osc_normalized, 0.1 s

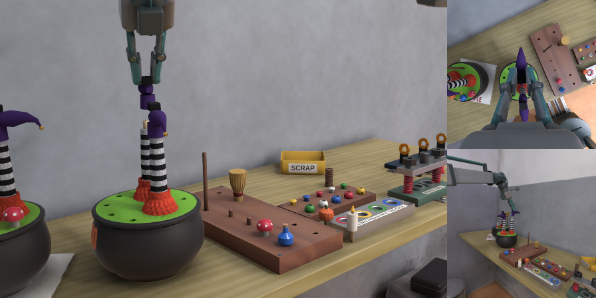R 1004 245 1079, 46 -19 -87, -38 -92 0, 15. Camera 315 629 1152, 77 -59 -24, -61 -79 -3

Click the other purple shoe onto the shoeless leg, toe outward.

[0.002, 0.007, -0.003, -0.003, -0.001, 0.009, 0.99]
